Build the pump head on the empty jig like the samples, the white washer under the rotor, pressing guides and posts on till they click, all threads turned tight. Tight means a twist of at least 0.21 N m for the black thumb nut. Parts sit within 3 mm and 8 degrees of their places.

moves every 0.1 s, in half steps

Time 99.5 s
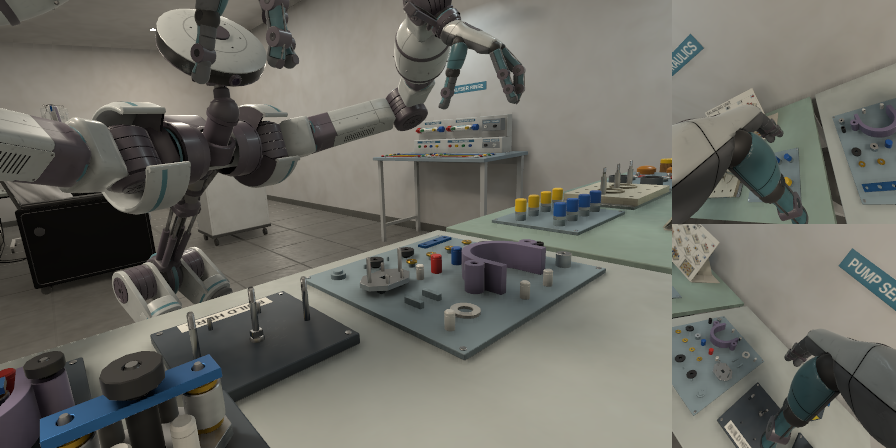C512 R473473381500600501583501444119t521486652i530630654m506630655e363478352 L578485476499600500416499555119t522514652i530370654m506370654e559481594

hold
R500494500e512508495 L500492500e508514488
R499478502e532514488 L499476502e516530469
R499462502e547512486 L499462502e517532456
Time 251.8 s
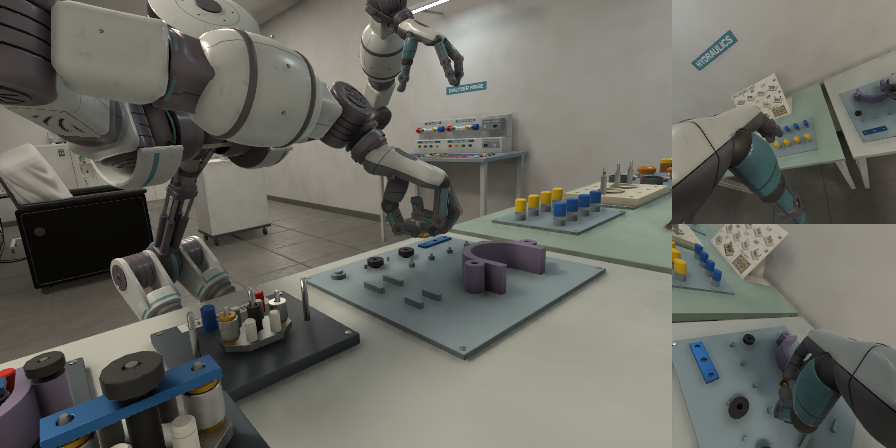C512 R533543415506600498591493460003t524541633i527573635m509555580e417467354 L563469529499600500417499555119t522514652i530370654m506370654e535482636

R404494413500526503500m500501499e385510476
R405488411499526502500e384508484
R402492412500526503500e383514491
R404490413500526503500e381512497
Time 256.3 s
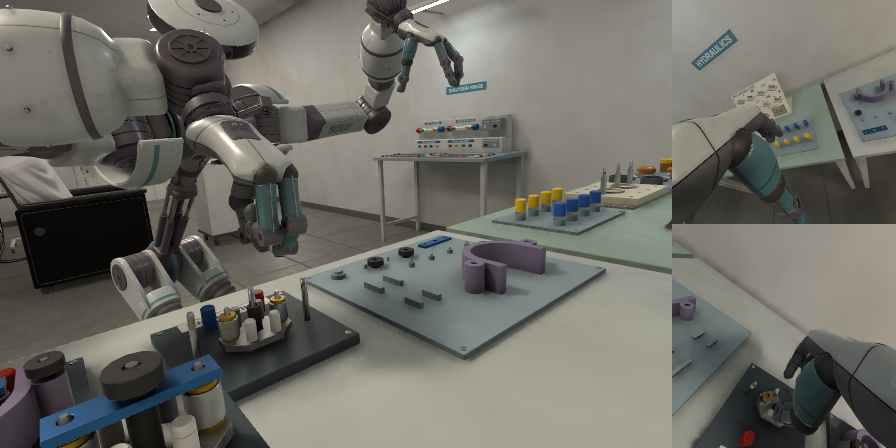C512 R478530365500600497560497420008t524538633i526578636m509554592e351477354 L563470529499600500416499555119t522514652i530370654m506370654e534482636

R500500500
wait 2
Rt501497505i499506506m500500505
Rt500483516i497521517m499506526
Rt501468520i503539519m498533552
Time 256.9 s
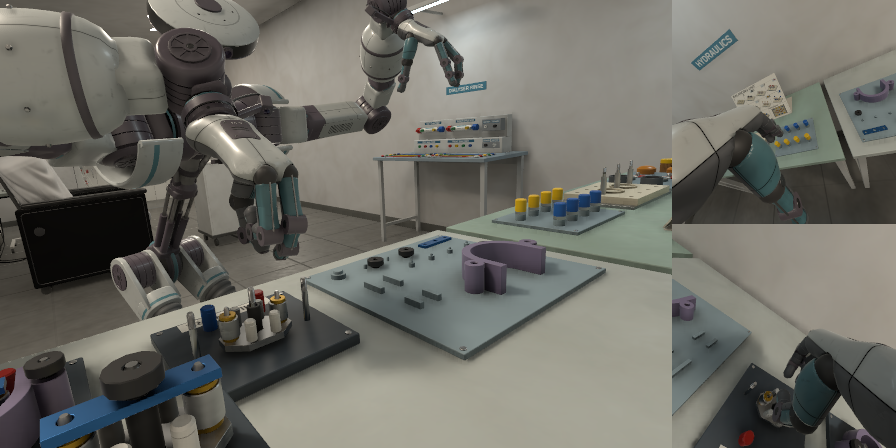C512 R478530365500600497560498420011t524536636i525581639m509554595e351477354 L563470529499600500416499555119t522514652i530370654m506370654e534482636

Rt499459514i507541511m499563554
Rt498466504i507526502m498567534
Ri506512499m503543510
Rt498490498i503506499m503521501
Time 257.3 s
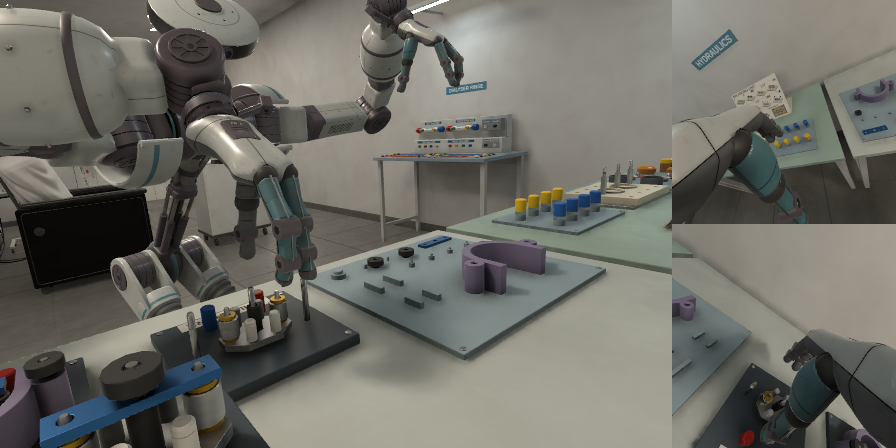C512 R478530365500600497560498420113t523491653i531626655m506622654e351477354 L563470529499600500416499555119t522514652i530370654m506370654e534482636

hold
Rm501505500
hold
R502500501500502500500t500506502i501499501m500499500e503492500
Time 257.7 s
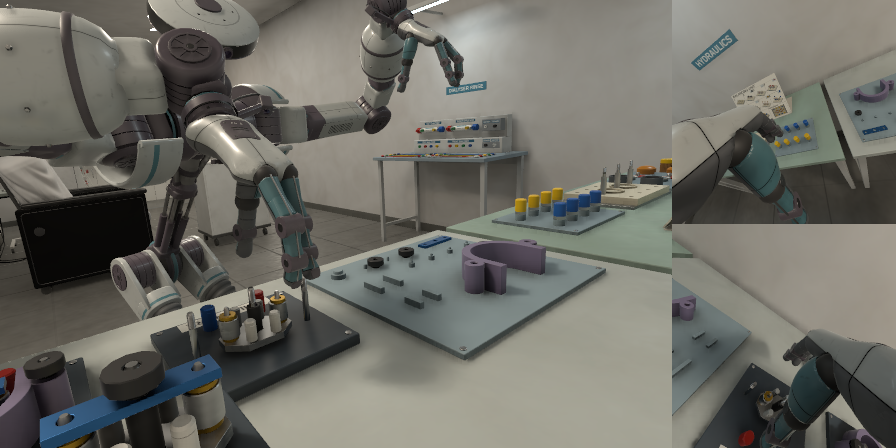C512 R478530365500600497560498420119t521487652i533628654m509630654e351477354 L563470529499600500416499555119t522514652i530370654m506370654e534482636

R509502505500512500500t500510501i501496500m500495500e524484494
R522500511500526500500t500513501i500492500m500492500e553478485
R540502521501544498500t500512500i500491500m500490500e599460481
R553504531501560498500t500510500i500490500m500490500
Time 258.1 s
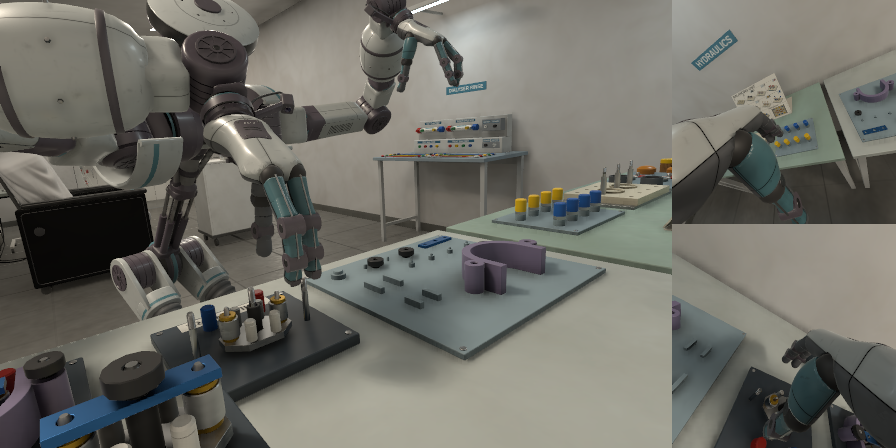C512 R482530367500600498544498410101t522500653i533620655m509623654e363472351 L562469529500600500416499555119t522514652i530370654m506370654e535482636

R562504536500570500500t500510500i500490500m500489500
R565504538502574501500t500511500i500489500m500489500
R565506538502576501500t500511500i500489500m500489500e674452514
R565506538500576500500t500511500i500489500m500489500e662422533
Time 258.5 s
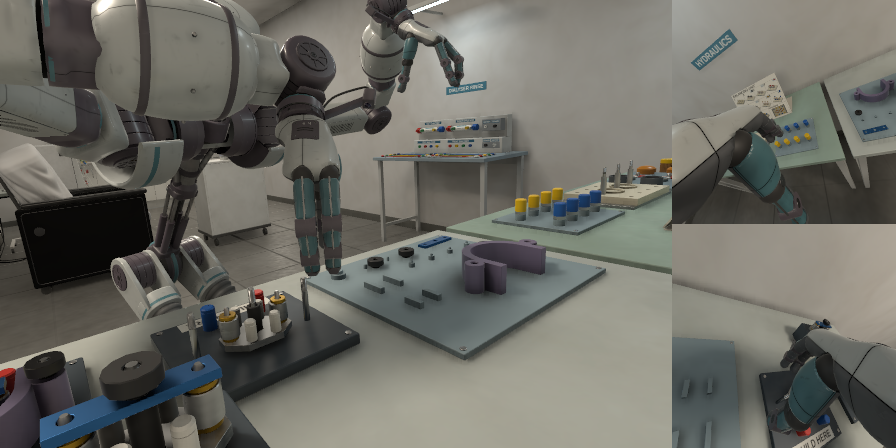C512 R494531374500600499498499400079t521511653i533608655m509611654e398463351 L563470529499600501416499555119t522514652i530370654m506370654e535482636

R565502538500576500500t500510500i500489500m500489500e655414551
R563500537502576501500t500508500i500489500m500489500e638432555
R563502537502576501500t500508500i500489500m500488500e627448558
R563504537500576500500t500508500i500489500m500488500e614470555
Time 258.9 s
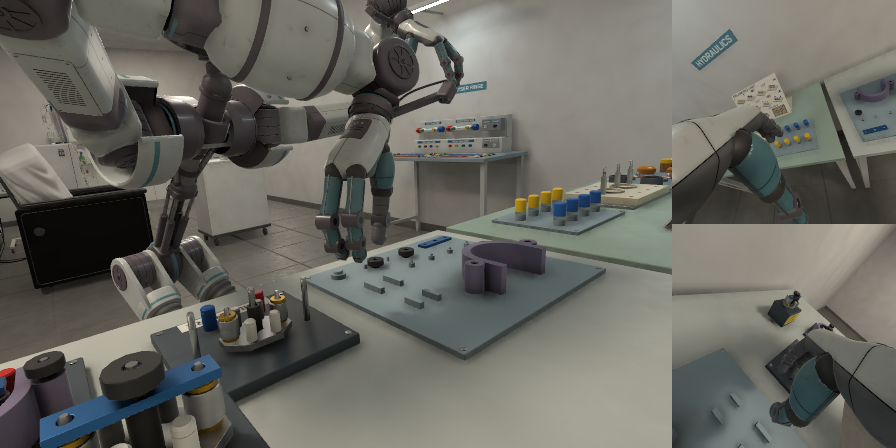C512 R509532384500600500438500422051t521523653i534593655m509595654e427448362 L563470529499600501416499555119t522514652i530370654m506370654e535482636

R563504537500574500500t500509500i500489500m500488500e601498546
R562504536503574500500t500509500i500495500m500490500e590492549
R562504536501574498500t500503500i500495500m500495500e583490551
R563502537500574500500t500503500i500497500m500496500e574508543
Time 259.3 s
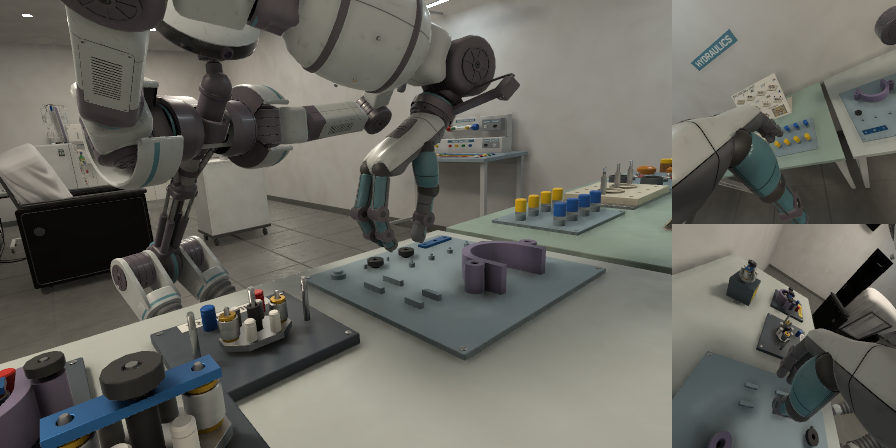C512 R523533391500600500405500468030t521532653i534584655m509582655e448446373 L563470529499600501416499555119t522514652i530370654m506370654e535482636

R563504537500574500500t500502499m500498499e562524533
R562506536501576498500t501517496i499492498m500492497e556528527
R562504536501576498500t500502500i500499500m500499500e544528523
R562504536501574498500t501508498i500496499m500497499e537528519
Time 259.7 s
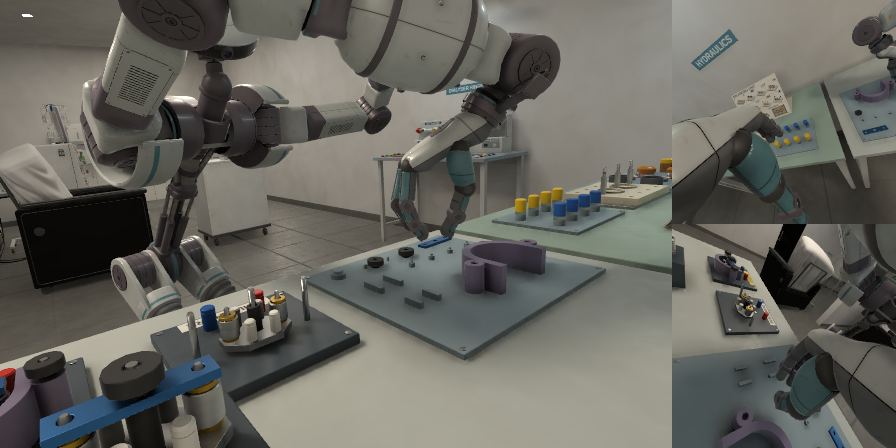C512 R535534399500600499402500518017t522540652i533578654m509578653e461451380 L563470529499600500416499555119t522514652i530370654m506370654e535482636

R560504534501572498500t499493502i501504501m500504502e528526514
R558506534503572497500e519530503
R549506529503562497500e508528497
R538508520501550498500i500501500
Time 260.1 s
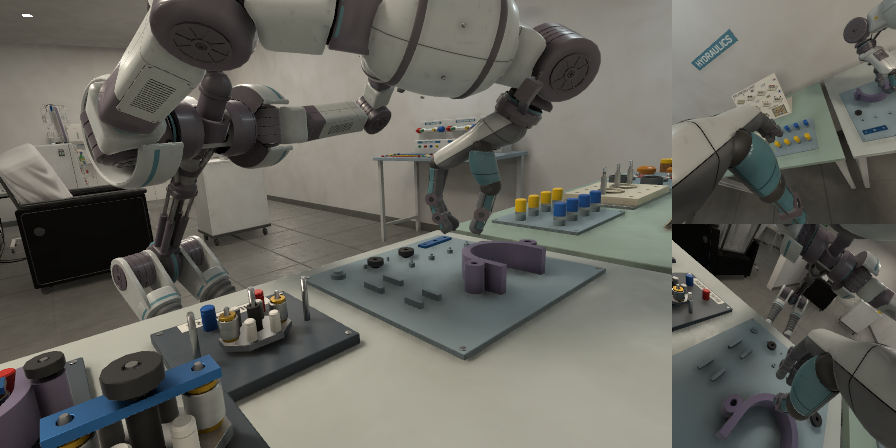C512 R549535408499600500429500570024t521536653i534581655m509581655e466457383 L563470529499600500416499555119t522514652i530370654m506370654e535482636

R525510511501534498500
R513516506503516497500
R506516502500506497500
R502512501
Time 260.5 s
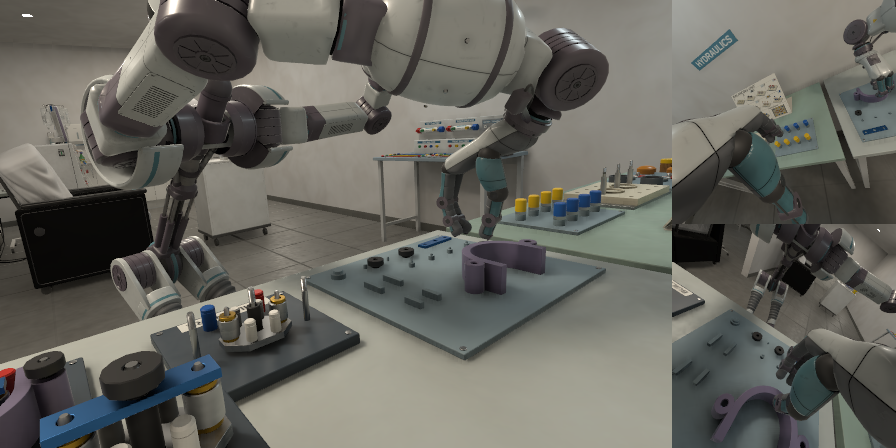C512 R553538410500600500442500581025t521535653i534581654m509581655e467459383 L563470529499600500416499555119t522514652i530370654m506370654e535482636

hold
R498502499
hold
hold
